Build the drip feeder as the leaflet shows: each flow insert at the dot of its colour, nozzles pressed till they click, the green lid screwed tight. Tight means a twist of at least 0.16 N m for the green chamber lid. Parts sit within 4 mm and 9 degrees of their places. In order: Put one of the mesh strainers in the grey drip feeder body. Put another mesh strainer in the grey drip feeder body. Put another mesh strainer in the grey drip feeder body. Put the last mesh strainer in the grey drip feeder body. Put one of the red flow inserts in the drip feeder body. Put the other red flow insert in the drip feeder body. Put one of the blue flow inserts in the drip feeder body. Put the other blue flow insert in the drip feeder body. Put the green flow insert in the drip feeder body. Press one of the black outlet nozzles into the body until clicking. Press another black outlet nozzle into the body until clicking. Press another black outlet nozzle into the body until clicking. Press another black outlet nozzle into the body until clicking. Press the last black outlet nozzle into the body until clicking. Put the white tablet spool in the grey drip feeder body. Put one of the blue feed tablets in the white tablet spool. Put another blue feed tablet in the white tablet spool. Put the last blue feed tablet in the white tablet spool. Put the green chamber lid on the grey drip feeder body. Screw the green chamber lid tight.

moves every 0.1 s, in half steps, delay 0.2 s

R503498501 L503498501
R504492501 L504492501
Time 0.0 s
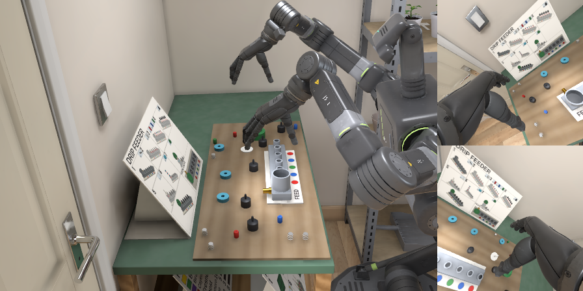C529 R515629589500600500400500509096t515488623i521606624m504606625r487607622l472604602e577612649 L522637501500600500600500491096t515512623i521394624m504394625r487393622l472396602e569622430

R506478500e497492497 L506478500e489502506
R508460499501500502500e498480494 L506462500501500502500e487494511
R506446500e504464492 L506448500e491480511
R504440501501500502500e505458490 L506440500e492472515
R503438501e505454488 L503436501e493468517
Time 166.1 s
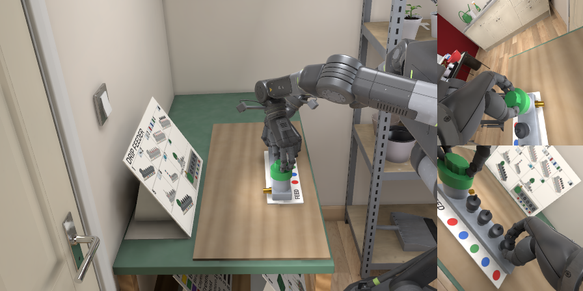C529 R535688587500600500404500471022t515527624i524563626m506565625r490543556l478542551e618667637 L532676536500600500464500593035t515480624i524430625m506429625r490459566l479461559e564598502

L504500499500562500500t501485497i499507498m500505498r500500498l500500499e490494474
L504500499500598500500t502474493i498511496m500510496r500500497l501500497e475504449
Re501498502 L502500499500614500500t502471491i498514495m500512495e468516428
L501500497500614500500r500500497l501499497e466534421
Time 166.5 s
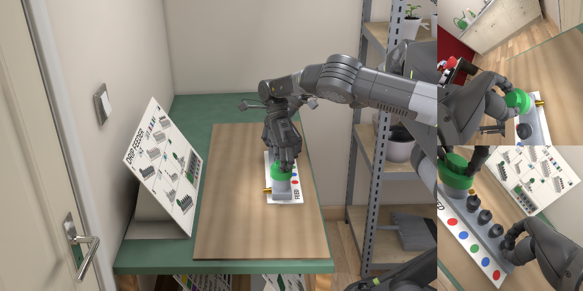C529 R535688587500600500404500471022t515527624i524563626m506565625r490543556l478542551e617667637 L533676536500600500479500598033t515480625i524432626m506431625r490459566l478461559e563598500

L503498497500614500500t501472492i498516496m500512496r500500497e467548410
L504498499500614500500l500500498e471560402
L504498499500614500500t500472492r500500497l500500498e478552400
L502498499500614500500e487532401
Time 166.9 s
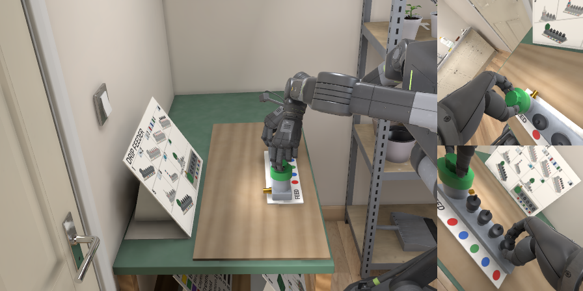C529 R535688587500600500404500471022t515527624i524563626m506565625r490543556l478542551e617667637 L532676536500600500551500586030t516477624i524432625m506432624r490459562l479460556e557603485

L503500497500614500500m499513495r500499497l500499498
L503500497500614500500
L503498497500616500500e509484396
L503500497502616499500i498516495r499499498l500499498
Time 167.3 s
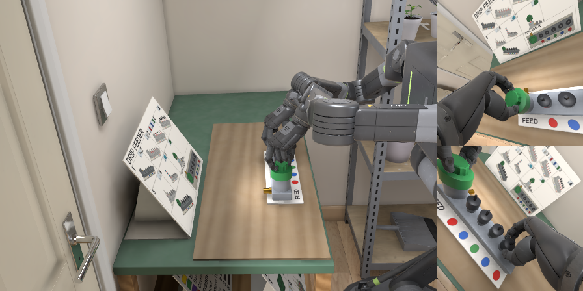C529 R535688587500600500404500471022t515527624i524563626m506565625r490543556l478542551e617667637 L532676536500600500596500528030t516477624i524432626m506432625r490459559l479460553e554609466

L505500496502616499500e518484412
L505500496500608500500
L505500496500596500500
L505500496499584498500
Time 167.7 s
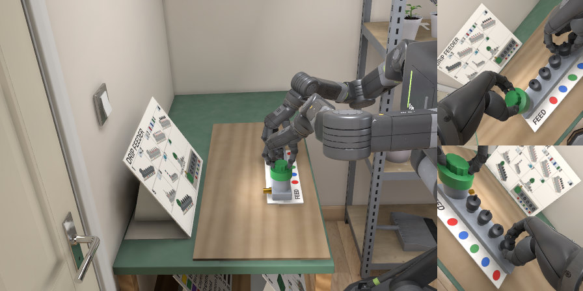C529 R535688587500600500404500471022t515527624i524563626m506565625r490543556l478542551e618667637 L532676536500600500589500454030t515477624i524432626m506432625r490458556l478458551e556607448

L503500495501576497500
L503498495502572499500
L503498495502570499500e500538487
L501498497500572500500e498576492
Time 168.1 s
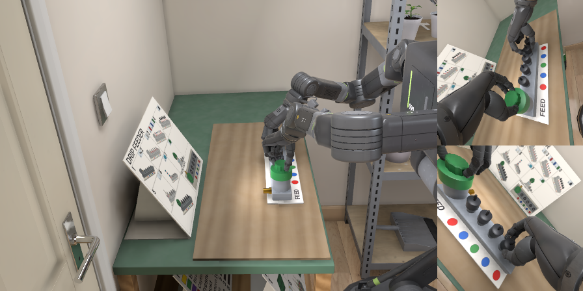C529 R535688587500600500404500471022t515526624i524563626m506565625r490543556l478542551e618667637 L533676536500600499548499412030t514476624i524432626m506431625r490458556l478458551e558604441

L501500496499580498500
L501500496499590498500
L501500496500598500500
L503500495500606500500
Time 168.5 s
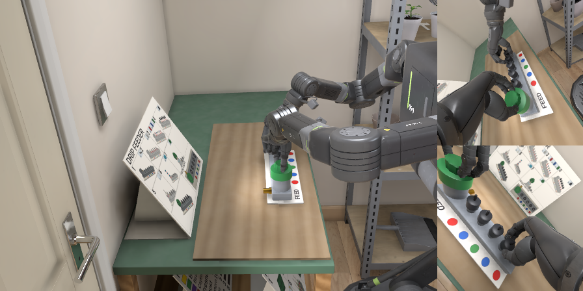C529 R535688587500600500404500471022t515527624i524563626m506565625r490543556l478542551e617667637 L533676536500600500502500400030t514476624i524432626m506431625r490458556l478458551e558616441

L501500496500612500500
L501500496500616500500e486504620
L501500497500614500500
L501500497498614501500
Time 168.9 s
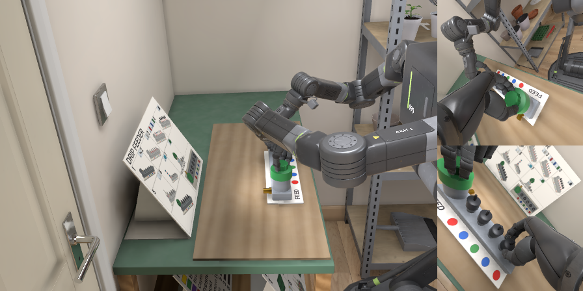C529 R535688587500600500404500471022t515527624i524563626m506565625r490543556l478542551e617667637 L533677536500600500431500428030t514476624i524432626m506431625r490458556l478458551e555624460

L501498497498584501500
L503498497498544501500
hold
hold
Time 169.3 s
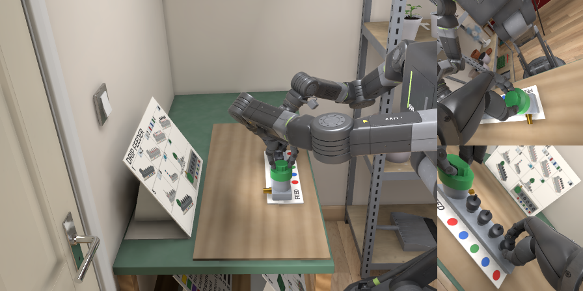C529 R535688587500600500404500471022t515527624i524563626m506565625r490543556l478542551e617667637 L533677536500600500402500480030t514477624i524432626m506431625r490458556l478458551e555623477

L501498497500498500500t502475493i498514496m500512496r500499500
L502498499500496500500t501489497i499506498m500506498
Lt500501500i500499500m499500500r500501500
L501498497501492502500t500501500m500499500r500501500
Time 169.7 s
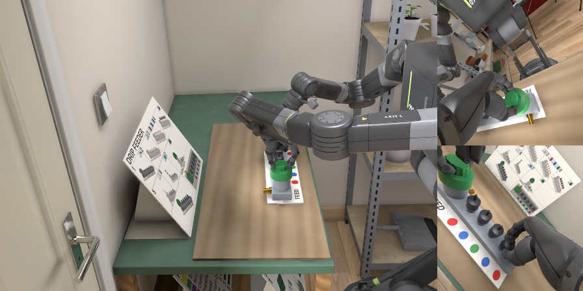C529 R535688587500600500404500471022t515527624i524563626m506565625r490543556l478542551e617667637 L533677536500600500401500486030t514477624i524432625m506431625r490458556l478458551e555623478

L501498497501460502500t500501500i500498500m500498500e494498456
L501500497500420500500t500501500i500498500m500498500
L501498497500394500500t501503500i500496500m500496500
L503498497500386500500t501508500i499489500m500491500r500501502l500501504e505504379
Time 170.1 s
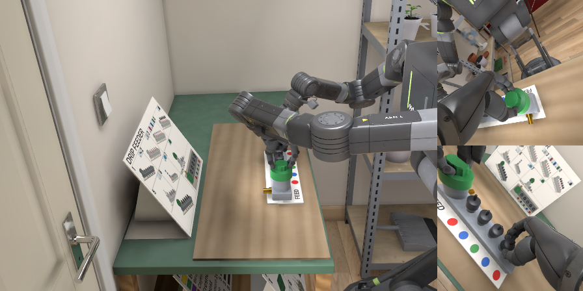C529 R535688587500600500404500471022t515527624i524563626m506565625r490543556l478542551e617667637 L533677536500600500403500477035t513479624i525430626m505429625r490459556l478458551e555623475

L504498499500384500500t501507500i499488500m501490500r500501506l500501503
L504498499502386499500t501504500i499492500m501494500r500501505l501502506e514478395
L503498501503394501500i500499500m501497500l501501503
L502498499503404501500i500502500r500500502l500500503e513444437
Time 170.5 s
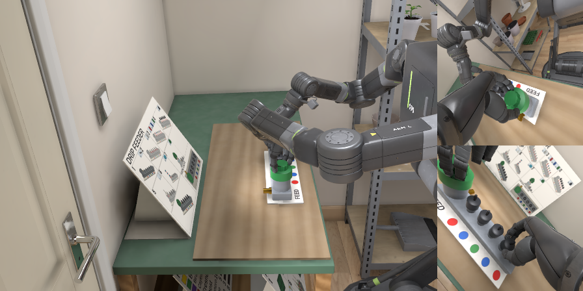C529 R535688587500600500404500471022t515527624i524563626m506565625r490543556l478542551e618667637 L532677536500600498443499418050t514485624i524421626m506422625r490460559l478459553e556623453

L502496499503412501500m500501500r500500502l500500502
L504496499502420499500t500499500m500502500r500500502
L504498499502426499500i500501500r500500502
L504500499499426498500r500500502l500500501e501488497
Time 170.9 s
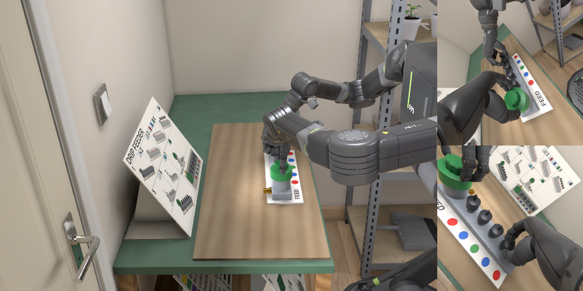C529 R535688587500600500404500471022t515527624i524563626m506565625r490543556l478542551e617667637 L532677536500600499505499400052t515486624i524420626m507419625r490460563l478460557e558614441

L504500499500422500500r500500502e499542498
L500498500500414500500e497576503
L497498499501404502500
L497498499500394500500m499501501l501501501
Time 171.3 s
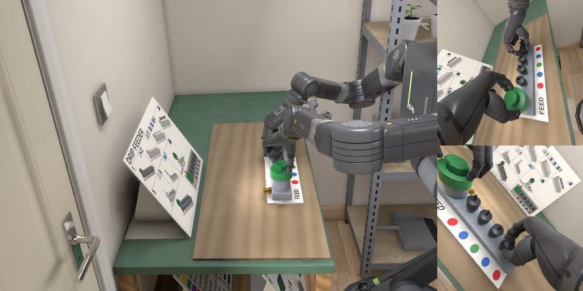C529 R535688587500600500404500471022t515527624i524563626m506565625r490543556l478542551e617667637 L533677536501600499552499414051t515486624i524421626m507420625r490460565l478460559e558611440

L500498500500388500500
L500498500500384500500
L502500499498384501500e486506605
L501500497497384499500m500499500
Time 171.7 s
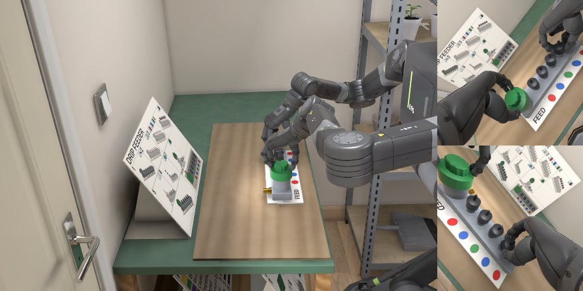C529 R535688587500600500404500471022t515527624i524563626m506565625r490543556l478542551e617667637 L533677536501600501594500465050t515486624i524421626m506421626r490460566l479461560e556620448

L503500497497384499500m500499499e497484608
L503500497497384499500e503486600
L503498497498386501500e507494594
L504498499497388499500e512492582
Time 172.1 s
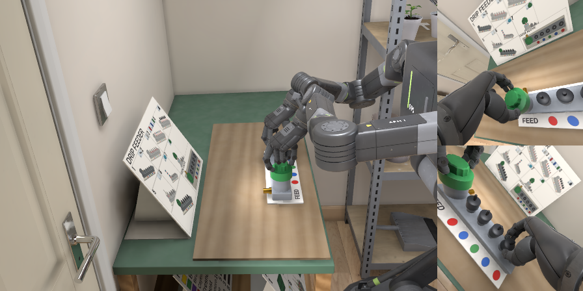C529 R535688587500600500404500471022t515527624i524563626m506565625r490543556l478542551e617667637 L532677536500600501592499540051t515486624i524421626m506420625r490460566l479461560e554621467

L502498499500386500500e514470584
L501496497500386500500e516458575
L501496497501410502500e513470555
L501496497500444500500
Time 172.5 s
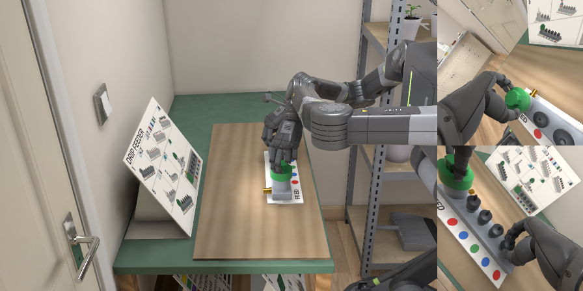C529 R535688587500600500404500471022t515527624i524563626m506565625r490543556l478542551e617667637 L533677536500600500540500592050t515486624i524421626m506420625r490460566l479461560e556618484

L502498499500468500500e506496519
L501498497500476500500
L502498499500480500500e504494513
L507500502499482498500e510462526
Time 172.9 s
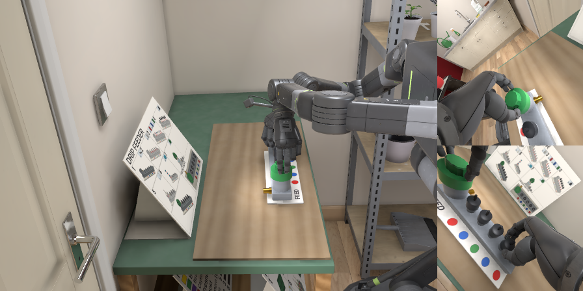C529 R535688587500600500404500471022t515527624i524563626m506565625r490543556l478542551e617667637 L533677536500600500494500600050t515486624i524421626m506420625r490460566l479461560e558614491

L506500498500480500500e522416541
L501496496501476502500e525418545
L498494494503476501500m500501501e519450532
L501498497501476497500e515478527
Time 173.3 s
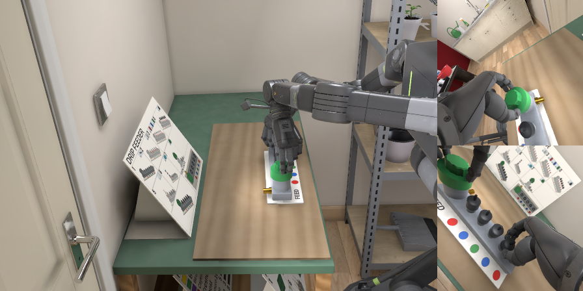C529 R535688587500600500404500471022t515527624i524563626m506565625r490543556l478542551e617667637 L533677537500600499481501598051t515486624i524421626m506420625r490460566l479461560e560607496

L501498497501484497500e515484520
L502498499500492500500
hold
hold
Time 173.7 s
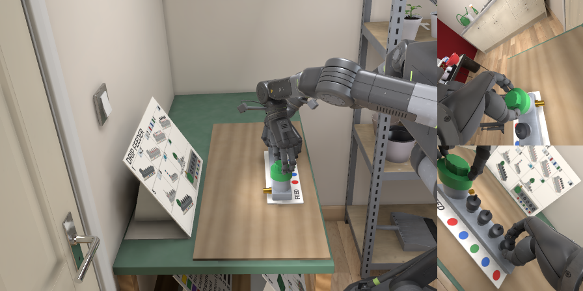C529 R535688587500600500404500471022t515527624i524563626m506565625r490543556l478542551e617667637 L533677536500600500467500594050t515486624i524421626m506420626r490460566l479461560e564599501

hold
L501498497500498500500t500497500i500504500m500504500
Lt500495500i500505500m500506500
Li500505500
L502498499502498499500t500496500i500506500m500506499
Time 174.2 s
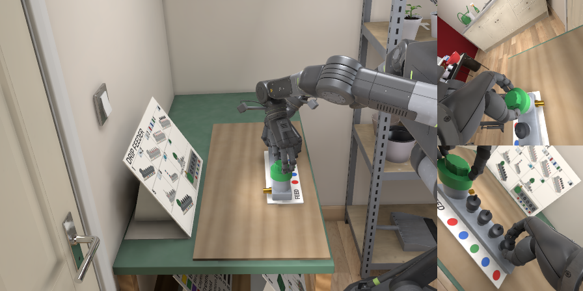C529 R535688587500600500404500471022t515527624i524563626m506565625r490543556l478542551e617667637 L533677536500600500465500594049t515485624i524421626m506421626r490460566l479461560e564599502

Lt500496500i500506500m500507499
Lt500496500i500506500
Lt500496500i500506500m500505500
L503498497500508500500t500501500i500501500m500505500
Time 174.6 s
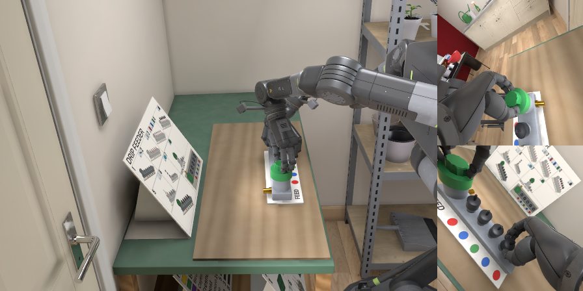C529 R535688587500600500404500471022t515527624i524563626m506565625r490543556l478542551e617667637 L533677536500600500464500593037t515480624i524429626m506427625r490460566l479461560e564599502

L503500497500544500500m500505500e494494487
L503500497500584500500t500493499i499505499m500502499e481498460
Re501496502 L502500499500610500500t501480496i499511498m500505498r500499498l500500498e472510438
L502500499500614500500t501470492i498515496m500509496r500500497l501500497e469524422
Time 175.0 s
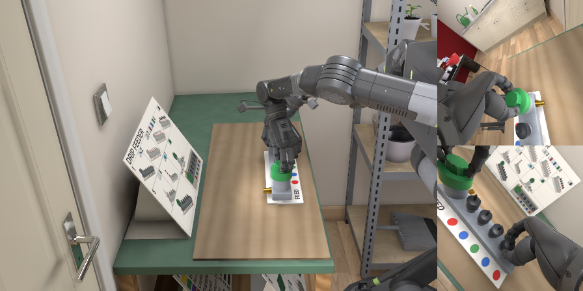C529 R535688587500600500404500471022t515527624i524563626m506565625r490543556l478542551e617667637 L533677536501600500473500596035t515481625i524430626m506432626r490460566l479461560e563598501

L502500499501614502500t501469490i498516495m500511495e467542416
L502500499503614501500i498518495m500512495r500500497l501499497e469552403
L502500499502614499500m500513495r500500497e474562401
L502500499502614499500l500500498e484538398
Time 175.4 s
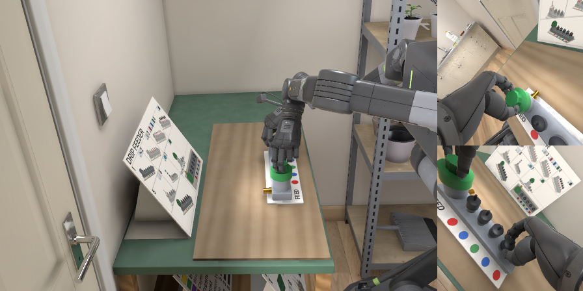C529 R535688587500600500404500471022t515527624i524563626m506565625r490543556l478542551e617667637 L533677536500600499544500590031t516477624i524431626m506432625r490460563l479461557e558602487

L502500499500614500500r500500497l500500498
L504500499500616500500
L504500499500614500500t504471491r500499497l500499498
L504500499502614499500
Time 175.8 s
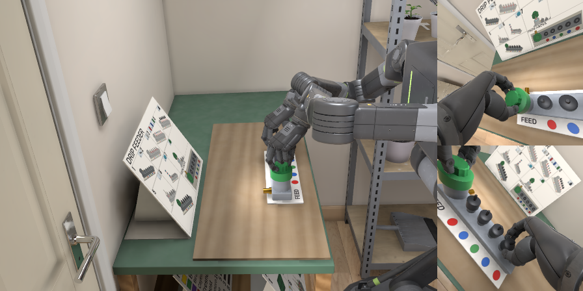C529 R535688587500600500404500471022t515527624i524563626m506565625r490543556l478542551e617667637 L532677536500600500594500534030t514477624i525432626m507432625r490460560l479461555e554609468

L504500499501614497500e516492405
L506500498499612498500r500499498l500499498
L506500498499600498500
L506500498499586498500e510486467
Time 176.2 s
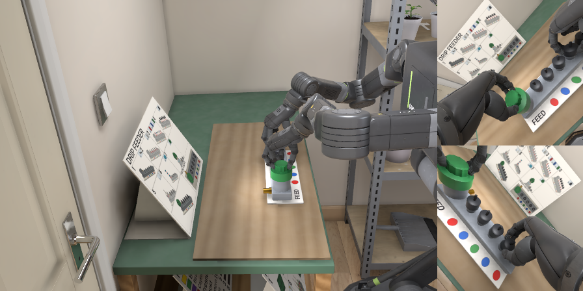C529 R535688587500600500404500471022t515526624i524563626m506565625r490543556l478542551e617667637 L532677536500600500592500460030t515477624i525432626m507432625r490459558l479460553e556607449

L506500498501578497500r499498499l500499500
L506500498501574497500
L505500496501570497500
L506500498500568500500e497556497
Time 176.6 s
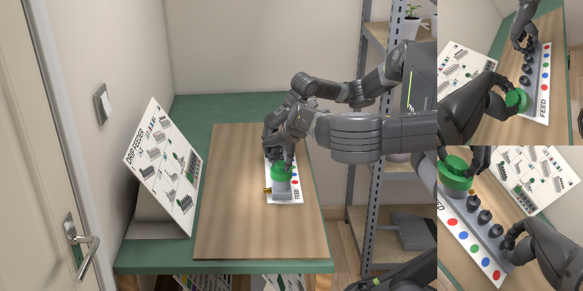C529 R535688587500600500404500471022t515526624i524563626m506565625r490543556l478542551e618667637 L532677536500600499552500415030t514477624i525432626m507431625r490458556l478459551e558605442

L506500498499574498500e496586506
L505500496499584498500
L505500496499596498500t505471490i496518494
L505500496497606499500
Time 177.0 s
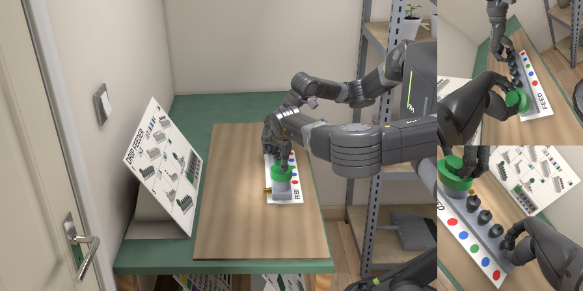C529 R535688587500600500404500471022t515527624i524563626m506565625r490543556l478542551e618667637 L532677536499600500508500400030t514477624i525432626m506432625r490457556l478458551e558613440

L505500496497612499500
L503500497497616499500e485510616
L503500497499616498500
L503500495498614501500
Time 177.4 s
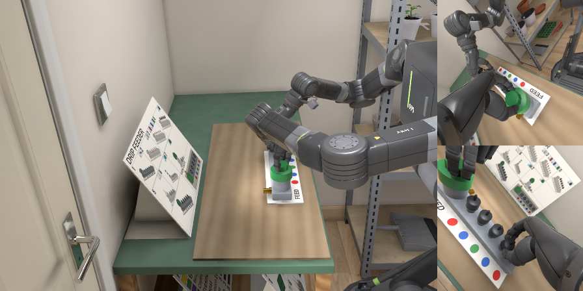C529 R535688587500600500404500471022t515527624i524563626m506565625r490543556l478542551e618667637 L532677537499600500444500417030t515477624i524431626m506432625r490457556l478458551e556624453

L503500495500598500500e506486609
L503500495498558501500
L503498495498522501500
hold
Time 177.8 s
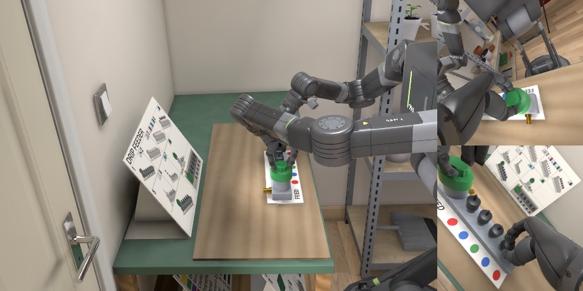C529 R535688587500600500404500471022t515527624i524563626m506565625r490543556l478542551e617667637 L533677537500600501403500476030t515477624i524432626m506432625r490457556l478458551e555623475

hold
Lt503481495i499511497m500508497
L503500495500496500500t501497500i500502500m500501500
Lt500501500i500499500m500499500
L503500495500490500500t500501500i500498500m500498500
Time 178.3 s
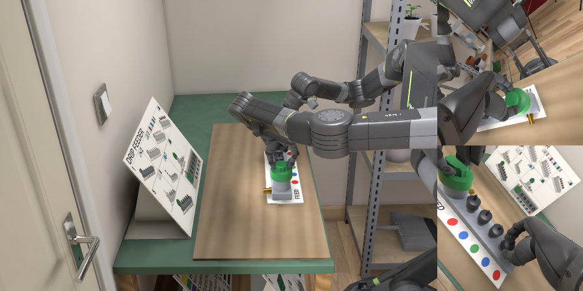C529 R535688587500600500404500471022t515527624i524563626m506565625r490543556l478542551e617667637 L533677537500600500401500486031t515478624i524432626m506432625r490457556l478458551e555622478

L501500497499460503500t501501500i500498500m500498500
L501500497499424503500t501502500i500497500m500498500
L501500497500400500500t502506500i499491500m500493500r500502502l500501502e498510389
L501500497502392499500t500506500i499487500m500489500r500501504l500501503
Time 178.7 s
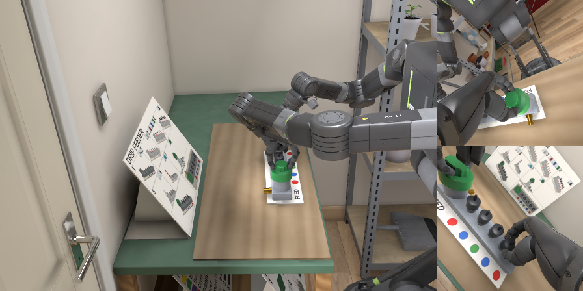C529 R535688587500600500404500471022t515527624i524563626m506565625r490543556l478542551e617667637 L533677536500600500403500477035t514480624i524430626m506430625r490457556l478458551e555623475

L502500499502390499500t500504500i499487500m500489500r500502507l501502505e509496386
L503500501503390501500i500489499m500491500l501501503
L503498501503390501500i500499499m500494500r500500504
L503498501503394501500i500503500r500500502l501501503e515448428
